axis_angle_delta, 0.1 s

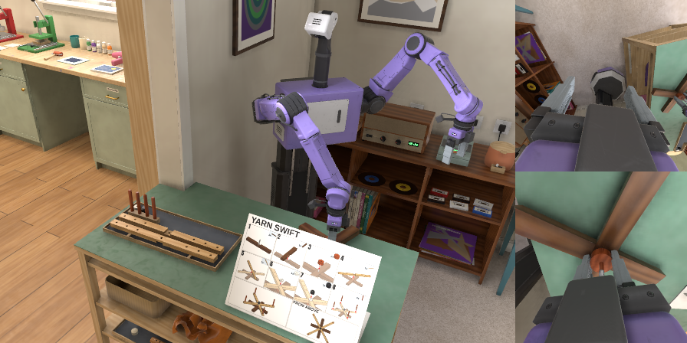R 499 -118 41, 0 0 -100, 87 -50 0, 38. L 465 390 302, 0 0 -100, 34 -94 0, 94. Base. Camera 1639 -831 1075, -82 29 -50, 32 95 3

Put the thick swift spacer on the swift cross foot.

right position: 0.0 0.0 0.0; gripper: 5.2
left position: 0.0 0.0 0.0
base: 0.0 0.0 0.0
